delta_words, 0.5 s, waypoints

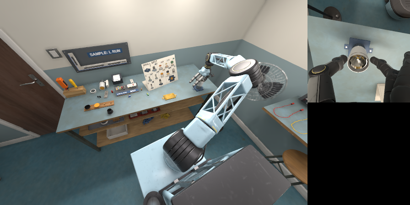R 522 751 882, 1 100 1, -91 1 -41, 67, tips 0 -46 175, 30 124 157, 0 45 178, -30 124 157. Base. Camera 857, 0 79 62, 100 0 0

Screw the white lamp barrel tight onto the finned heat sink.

R down 1 near 1 ccw 46 close 6t500504500i500500500m500496500r500500501 B500500500
